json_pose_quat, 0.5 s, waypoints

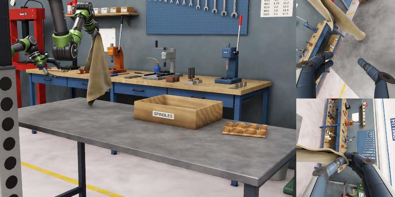R 610 20 473, 87 44 -24, 21 12 97, 0, tips 0 -7 145, 12 4 147, -12 5 148. L 451 206 226, 74 -37 -56, -67 -30 -68, 60, tips 0 39 146, 12 -38 147, -12 -38 146. Base. Camera -1070 -1598 458, 80 58 -17, 59 -81 0
{"right": {"position": [0.610, 0.020, 0.473], "rotation": [0.326, 0.408, 0.672, 0.524], "gripper": 0.000, "thumb": [0.000, -0.007, 0.145], "index": [0.012, 0.004, 0.147], "middle": [-0.012, 0.005, 0.148]}, "left": {"position": [0.451, 0.206, 0.226], "rotation": [0.115, -0.669, 0.578, -0.452], "gripper": 0.060, "thumb": [0.000, 0.039, 0.146], "index": [0.012, -0.038, 0.147], "middle": [-0.012, -0.038, 0.146]}, "base": [0.000, 0.000, 0.000]}

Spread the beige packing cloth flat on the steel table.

{"right": {"position": [0.618, 0.019, 0.472], "rotation": [0.266, 0.350, 0.705, 0.556], "thumb": [0.000, 0.018, 0.132], "index": [0.012, -0.015, 0.137], "middle": [-0.012, -0.017, 0.136]}, "left": {"position": [0.457, 0.172, 0.252], "rotation": [0.031, -0.705, 0.480, -0.521], "gripper": 0.061, "thumb": [0.000, 0.040, 0.145]}}
